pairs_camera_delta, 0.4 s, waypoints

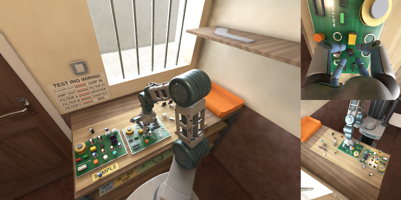R -20 181 798, -1 75 66, 21 -65 73, 47, tips 0 -34 157, 33 0 157, 0 32 158, -33 0 157. Base. Camera 713, 0 -76 -65

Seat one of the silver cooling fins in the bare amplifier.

position x=+8 y=-35 z=-20 rotation rx=+0.2 ry=-2.0 rz=-2.3 grip=+3 thumb thumb_x=+0 thumb_y=-1 thumb_z=+0 index index_x=+1 index_y=+0 index_z=+0 middle middle_x=+0 middle_y=+2 middle_z=+0 ring ring_x=-1 ring_y=+0 ring_z=+1
